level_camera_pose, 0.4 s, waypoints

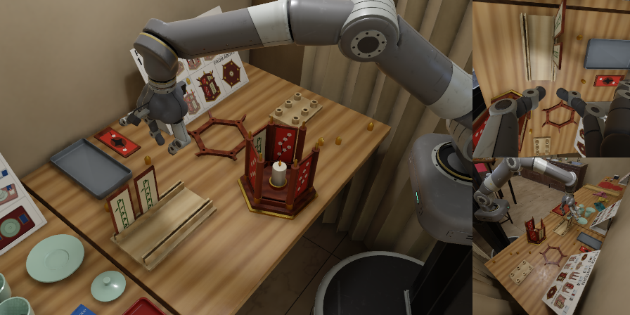R -160 721 800, -6 100 6, -76 -8 64, 20, tips 0 -23 175, 30 122 159, 0 20 178, -30 124 158. Base. Camera 969, 1 69 72, 100 -2 0
R460680450494600506424492564020t500500500i500500500m500500500r500500500 B500500500

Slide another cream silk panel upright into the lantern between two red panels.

R446689443493600506423491563020t500501500i500503497r500501499
